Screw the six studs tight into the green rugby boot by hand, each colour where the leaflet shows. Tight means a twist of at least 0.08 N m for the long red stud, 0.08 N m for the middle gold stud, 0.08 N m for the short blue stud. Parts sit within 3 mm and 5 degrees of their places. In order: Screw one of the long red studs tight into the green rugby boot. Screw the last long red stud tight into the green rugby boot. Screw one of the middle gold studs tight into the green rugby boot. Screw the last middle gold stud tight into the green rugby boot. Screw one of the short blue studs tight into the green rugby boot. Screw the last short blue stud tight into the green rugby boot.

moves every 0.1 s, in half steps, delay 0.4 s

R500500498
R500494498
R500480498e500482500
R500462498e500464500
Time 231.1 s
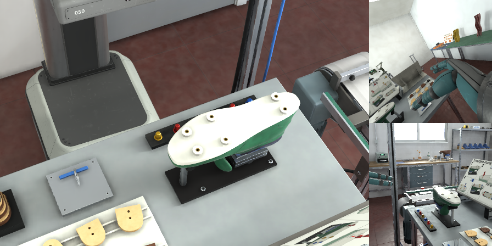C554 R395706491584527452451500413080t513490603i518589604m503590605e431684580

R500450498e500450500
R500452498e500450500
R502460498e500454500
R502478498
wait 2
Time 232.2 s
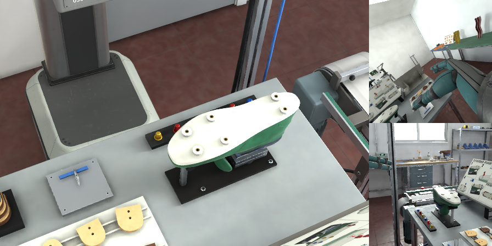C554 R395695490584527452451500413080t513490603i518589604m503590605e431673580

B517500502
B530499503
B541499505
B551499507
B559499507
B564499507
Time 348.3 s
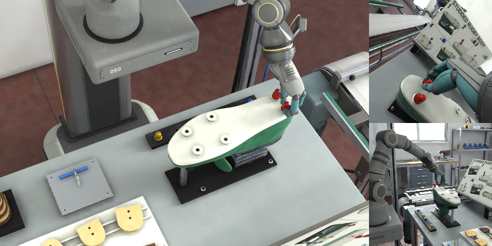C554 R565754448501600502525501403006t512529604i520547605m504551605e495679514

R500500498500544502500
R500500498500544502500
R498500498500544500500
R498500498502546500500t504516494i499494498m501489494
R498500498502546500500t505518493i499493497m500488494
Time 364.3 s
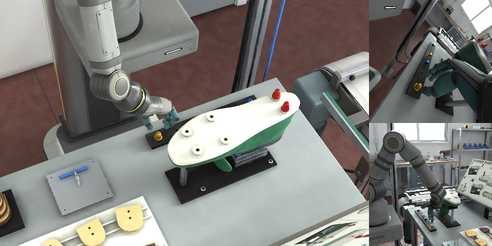C554 R497789457500600500597500525024t512520605i520557605m505557605e460681494

R500532500
R500522500
R500512500
hold
hold
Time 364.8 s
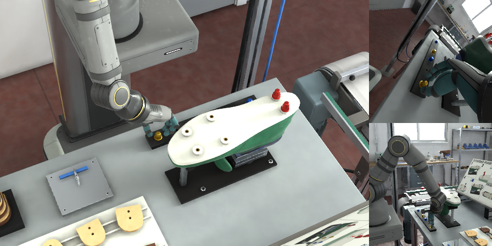C554 R497798457500600500597500525024t512520605i520557605m505557605e458685487

R500500500
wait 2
Rt500501499
Rt500507499i500496500m500495500
hold
Rt500505500i500496500m500495500
Rt500503500i500496500m500495500
Rt500503500i500496500m500495500
Rt500502500i500495500m500499500
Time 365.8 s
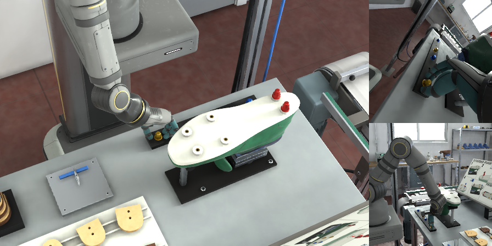C554 R497799457500600500597500525019t512524604i520556605m505555605e457686486

Rt500499500i500495500m500501500
Ri500495500
Rt500502499i500500499m500498499
Rt501507499i499499499m500496499
R500494500
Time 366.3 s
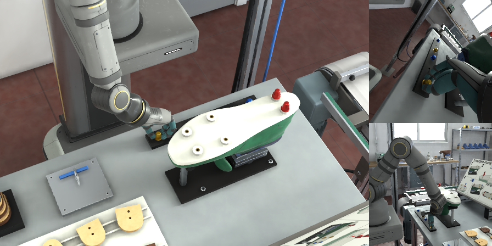C554 R497799457500600500597500525010t512527605i520549605m505551606e458686486

R500486500
R500470500500492500500t500506498i500497499m500495498
R500450498500478500500t500506498i500496499
R500426498500466500500
R500404498500460500500t500508498i499496499m499493497
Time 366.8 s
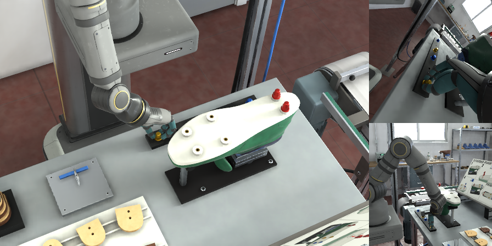C554 R497799457500600500597500525008t513528605i519548605m505551606e458686487

R500388498502458500500t501509497
R500380498502458500500t501511497m499493497
R500376498502458500500
R500376500502458500500
R506376496502458500500
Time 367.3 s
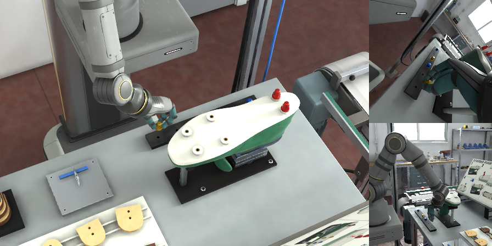C554 R497783457500600499589500545007t512528604i520547605m505550606e462679496

R517380489502458500500
R540400477500458500500
R569434460502458500500
R596468448502458500500
R610490439502458498500
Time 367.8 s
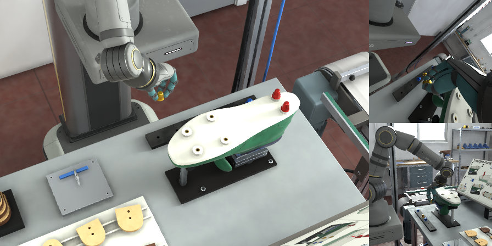C554 R498755457500600500570500572007t513529604i520547605m505551606e465675505

R602506445500458498500
R583522455500458498500t500510497m500492496
R556532470498458498500
R529538484498458498500
R510530495500466500500
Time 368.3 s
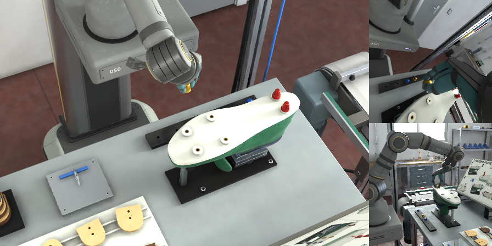C554 R516743447500600501542500591007t513529604i520547605m505551606e472685486

R502518500
R500506500500494500500
hold
hold
R496508500
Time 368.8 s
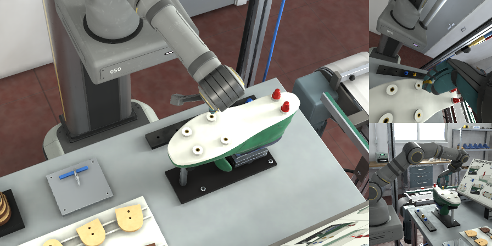C554 R525750442500600501512499599007t512529604i520547605m505551606e479695477

R494518500
R494522500
R496518498
R498514498
R498510498
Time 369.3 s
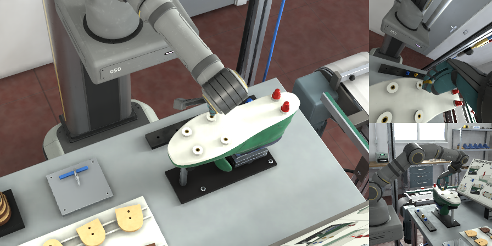C554 R525752442500600500511500599007t512529604i520547605m505551606e479695477

R498508500
hold
hold
R500504498498544500500t499511496m500490496
R502502500498590500500t499512496
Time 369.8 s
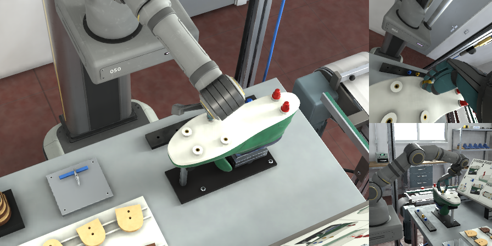C554 R525755442500600501511499599007t512529604i520547605m505551606e479696477

R502502500498622500500i499496499
R504502498500630500500
R504502498500630500500t500513496
R502502498500630498500m499490495
R502500498500630498500
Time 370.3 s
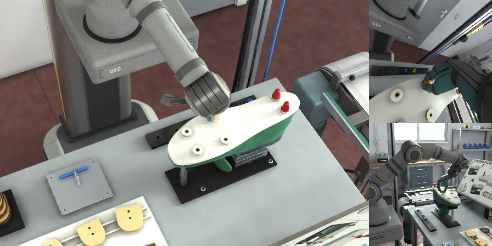C554 R525755442500600500553500585007t512529604i520546605m506551606e473689482

R502500496500630500500
R502500496500630500500
R500502496500624500500
R498500496500606500500
R498500496500584500500
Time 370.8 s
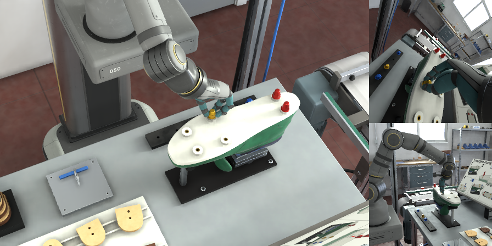C554 R525755442500600500600500498007t512528605i519546605m506550605e469676504

R498502496500570500500
R498502498500564500500
R498502498500562498500t502513495m498489495
R498502498502562498500
R498502498502564500500
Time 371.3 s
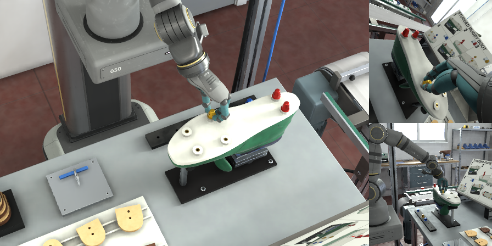C554 R526755442500600500568500427007t511529605i519546605m506551605e471672520

R498502496502566502500
R498502496500582502500
R498500496500604500500
R498500496500620500500
R496500496500628500500
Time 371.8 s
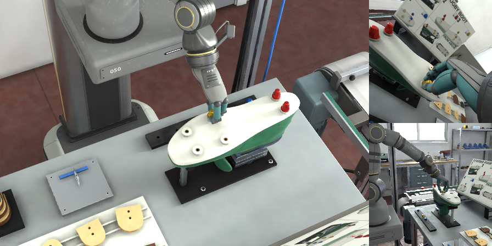C554 R526755442500600500524500403007t512529604i519546605m505551605e472672520

R496500496500630500500
R496500498500630502500
R496500498502630502500
R496500500502626500500
R498500500502592500500
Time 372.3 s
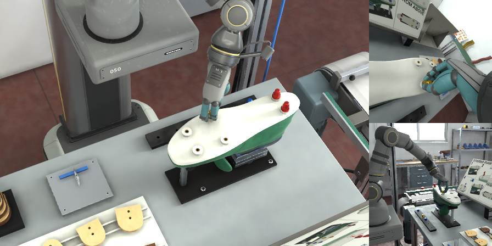C554 R526755441501600499439500421007t512529604i519546605m505551605e478677503

R498500500502548500500
hold
hold
hold
hold
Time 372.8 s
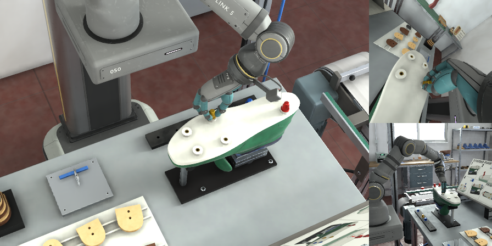C554 R525755441500600499400500490007t512529604i519546605m505551605e489688490

R500500502t500508498i500499499m500494497
R500500504500496500500t500501500i500499500m500499500
R500500504500484500500t500499500i500501500m500501500
R500500504500466500500t500499500i500501500m500502500e483484511
R498500502500434500500t500498500i499502500m500503500
R498500500500404500500t500497500i499502500m500503500
R498500500500386500500t500494500i500508500m500505500
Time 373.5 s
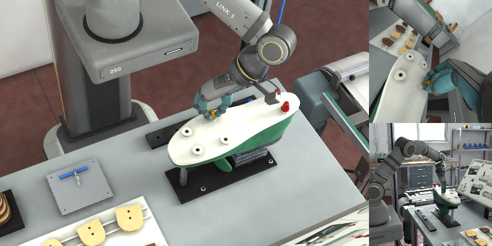C554 R525755441500600499401500490008t512528605i520547605m505551606e489687490

R498498502500380500500t500494500i501509500m500503500
R498498502500380500500t500497500
R498498500500380502500i501502500
R500500500500382500500t500501500m501500500
R500500500500386500500
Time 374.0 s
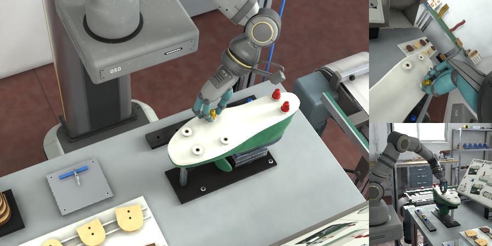C554 R525756442501600500426500433019t512523605i519553606m505556605e480678502

R498498500500402498500
R498498496500420498500
R498498496500432498500
R498498496500436500500
R498498496498436500500
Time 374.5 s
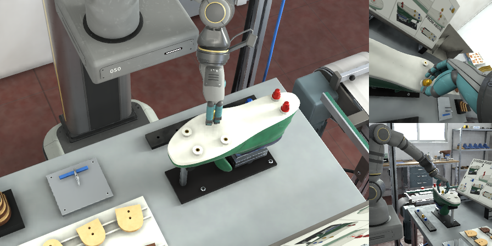C554 R525756442500600501511501401022t512522605i520557606m506557605e472672520

R500498496498436500500
R502500498500434498500
R502500498500424498500
R500500498500406498500
R500498498500390500500
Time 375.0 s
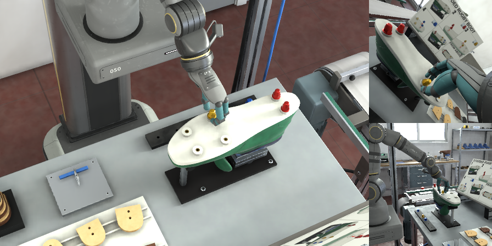C554 R525756442500600500561500420022t512522605i520557606m506557605e471672520

R500498498500382500500
R498500498500380500500
R498500498500378500500
R498500500500378500500
R498500500500380500500
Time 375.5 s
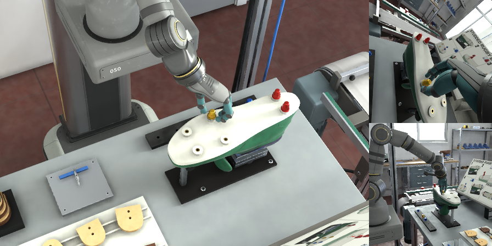C554 R525755442500600500598500479022t512522605i520557606m506557605e470675506

R498502498500380500500
R498502498500380502500
R498502498500400502500
R500500500500440502500
hold
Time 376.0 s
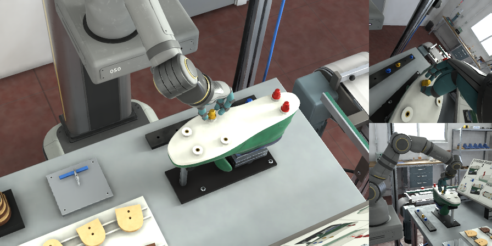C554 R525755442501600499573500568022t512522605i520557606m506557605e472686485

hold
hold
hold
hold
hold
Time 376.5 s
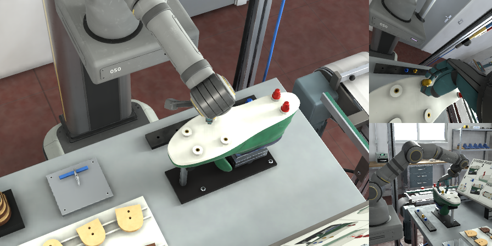C554 R525756442500600499526500597022t512522605i520557606m506557605e477693479

hold
Rt500505500i500494500m500494500
hold
Rt500505500i500494500m500494500
Rt500505500i500494500m500494500
Rt500503500i500494500m500499500
Rt500500499i499493499
Rt500503499m499497499
R500500500t501508498i499496498m499494498
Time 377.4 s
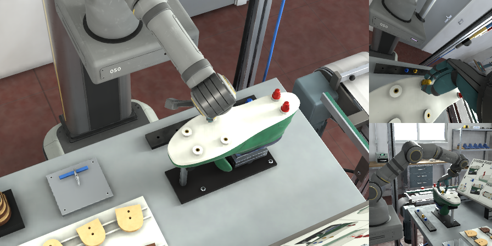C554 R525756442500600499526501596012t512526605i520551606m506551606e477693479

Rt501514496i498495497m499493497
Rt502517495i498493497m500492496
R500500500500520500500t501514496i499494498m500493497
R500500500500560500500i499494498m500492497
R500500502500596500500
R500500502502616500500
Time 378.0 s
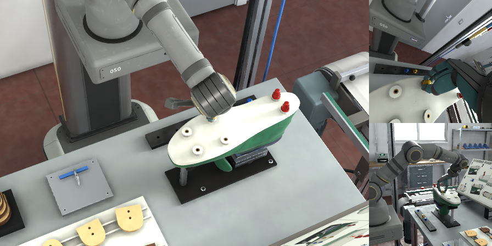C554 R525755442500600499526500596008t513528605i520547605m505550606e477693479

R500500500502620498500t501516495i498494498m499492496
R500500500500622498500
R500500500500622500500
R500500500500620500500
R500500500502620500500
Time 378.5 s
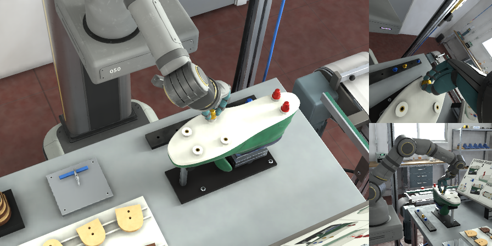C554 R525756442500600500582500557007t512527605i520546605m505549606e470683490

R500500500500620500500
R500500500500612500500
R500500500500592500500
R500500500500574500500
R500500500500564500500
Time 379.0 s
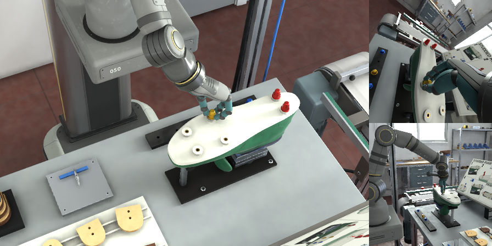C554 R525756442500600500593500464007t511528605i520546605m505550606e470673512

R502500500500562500500
R502500500502562500500
R502500500502562502500
R502500500500564502500
R500502498500580502500t503513496
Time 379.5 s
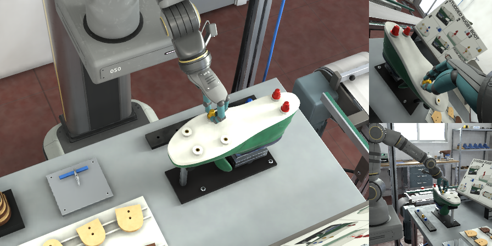C554 R525755442501600500554500416007t511529605i520547606m505551606e471672521

R500500498500600502500
R500500496500614502500
R500500496498620502500e532530404
R500500496498622502500
R500500498500622502500
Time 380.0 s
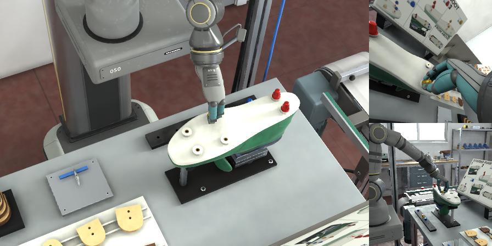C554 R526755442501600501497501400007t512529605i520547606m505551606e473673517

R498500498502622502500
R498500498502618502500
R498500498500586502500
R498500500500544502500
R500500500500514500500
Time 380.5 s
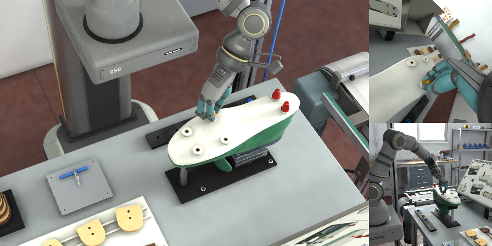C554 R526756442501600500416501446007t512529605i520547606m505551606e482681496

hold
hold
R500500502500498500500t502512496i499494498m500492497
R498500502500494500500t501505499i500498499m500496499
R498500502500484500500t500499500i500501500m500501500
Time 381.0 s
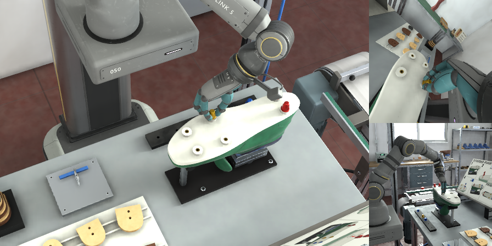C554 R525756442500600500402500482007t512529605i520547606m505551606e488687490

R500500502500466500500
R500500502500432500500t500498500i499502500m500502500e468468532
R498500500500398500500t500498500i499502500m500503500
R498498500500378500500t500496500i500504500m500506500
R498498500500372500500t500495499i500508499m500507499
R500498500500372500500i500508499m500503500
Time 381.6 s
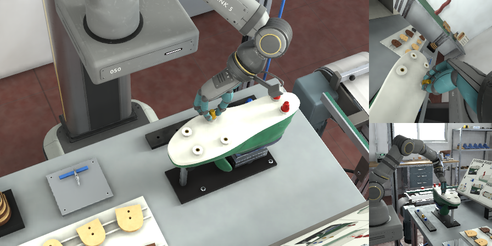C554 R525756442500600500405500468010t512527605i521549606m505551606e485684493

R500500500500374500500t501498500i500504500
R498500500500390500500m500499500
R498498498500408498500i500499500
R498498498500420498500
R498498496500428498500i500499500
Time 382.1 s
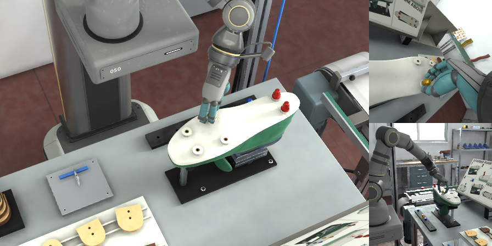C554 R526756442500600500473500404023t512522604i520558605m505558606e474673513

R498498496498432498500
R498498496498436500500
R500498496498436500500
R500498498500428500500
R502498498500414498500
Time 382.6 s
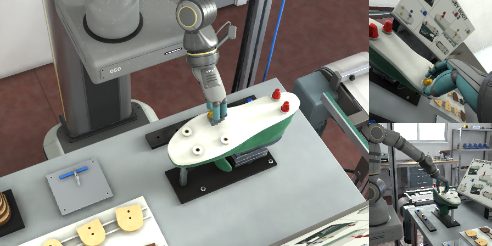C554 R525756443500600501542501409023t513522605i520557605m505557605e472672521

R502498498500402498500
R502498498500388498500
R500500498500378500500
R498500498500372500500
R498502500500370500500
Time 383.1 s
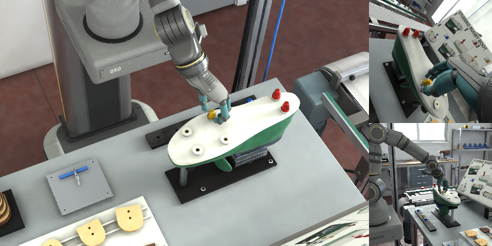C554 R525756442500600500585500447022t513522605i520557606m505557605e470673514

R498502500502370500500e505560392
R498502498502370500500
R496500498500370502500
R498500498500378502500
R498500500500418502500
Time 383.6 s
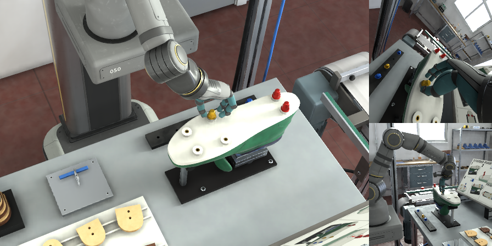C554 R525755442501600499592500540022t513522605i520557606m505557605e470682492

R500500500500460502500
hold
hold
hold
Rt500506500i500494500m500495500
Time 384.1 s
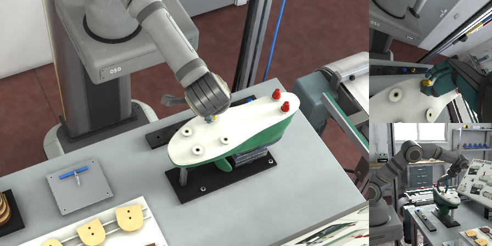C554 R525756442501600500528500596022t513522605i520557606m505557605e476694478

hold
Rt500506500i500494500m500495500
Ri500494500m500494500
Rt500500499i500494500m500494500
Rt500500499i500493499m500494499
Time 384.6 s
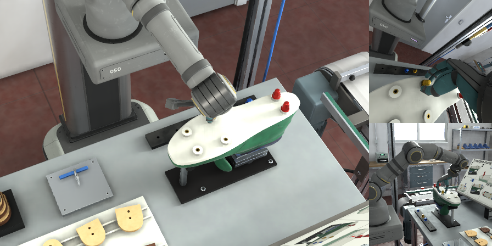C554 R525756442500600500526500597015t513525605i520553606m505554606e477694478

Rt500506499i499498499m500498499
Rt501513497i499497498m500497498
Rt501518495i498496498m500495497
Ri498494497m500493496
R500500500500524500500i498493498
R500500500500564500500m499492496
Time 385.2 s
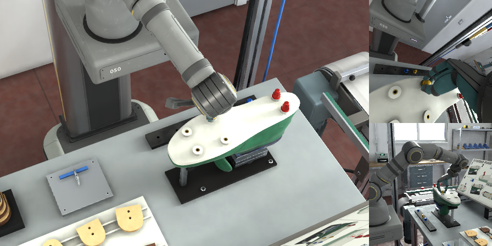C554 R525756442500600500526500597009t513526605i520547606m505549606e477694478

R500500502500602500500
R500500502500618498500
R500500500500622498500
R500500500500622500500
R502500500502622500500
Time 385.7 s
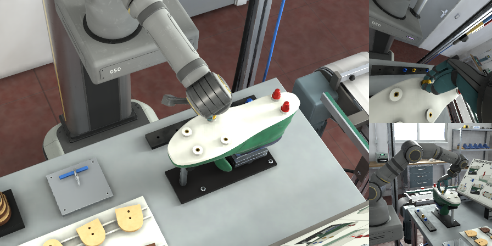C554 R525756442500600499548501587007t513528605i520547606m505550606e472689483

R502500500502622500500
R500500500500622500500
R500500500500622500500
R500500500500610500500
R500500500500590500500
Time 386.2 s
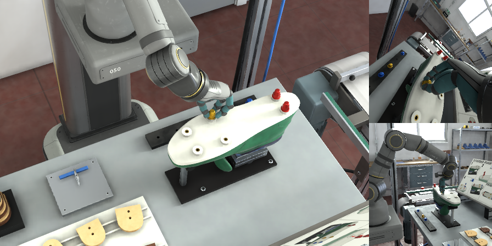C554 R525756442500600500600500509007t512528605i519546605m505550606e469676503

R500500500500572500500
R500500500500564500500
R500502500500562502500
R502502500500562502500t504514496
R500500500500562502500
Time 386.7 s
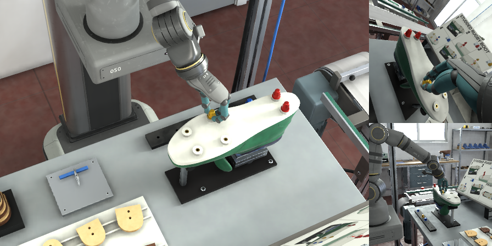C554 R525756442500600501571500430007t511529605i520547606m505551606e471672520

R500500500500564502500
R500502500500580502500
R500502498500600502500
R500500496500616502500
R500500496498622502500
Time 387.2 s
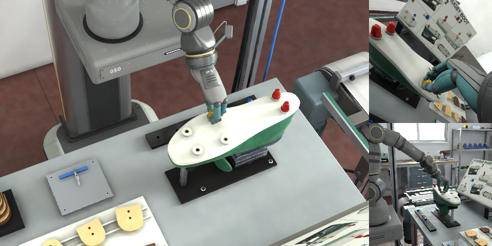C554 R525756442501600501528500404007t512529605i520547606m505551606e472672521

R500500496500624502500
R500500496500624502500
R498500498500624502500e554558411
R498500498500620502500
R498500498502588502500t502513495i499493497m500489495
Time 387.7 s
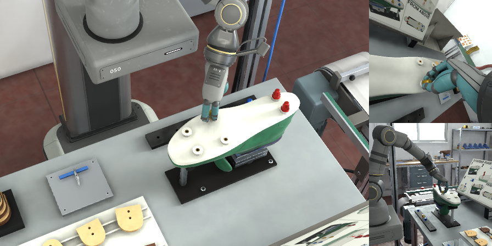C554 R526756442501600500448501415007t513530605i520548606m505551606e478677504

hold
hold
hold
R500500500t502512496i499495498m499492496
R500500502500496500500t501505499i499498500m500497499
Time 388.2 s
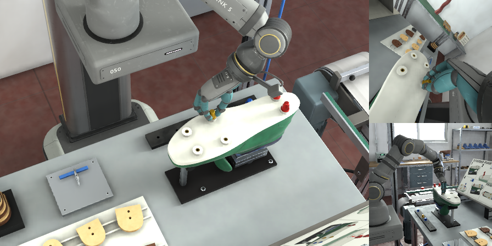C554 R525756442501600500401501484007t513529605i520547606m505551606e487687489

R500500502500484500500t500499500i500501500m500501500
R500500502500466500500i500501500
R498500502500434500500t500498500i500501500m500502500
R500500500500406500500t500498500i500502500m500503500
R500498500500386500500t500496500i500504500m500505500
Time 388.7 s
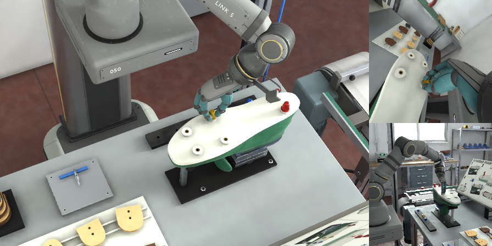C554 R525756442500600500401500485008t513528605i520547606m506551606e487687490

R500498500500382500500t500494500i500508499m500506500
R498498500500380500500t500496500i500508499m500503500
R498498500500382500500i499504499m500501499
R498500500500386500500i499501500
R498500500500392498500
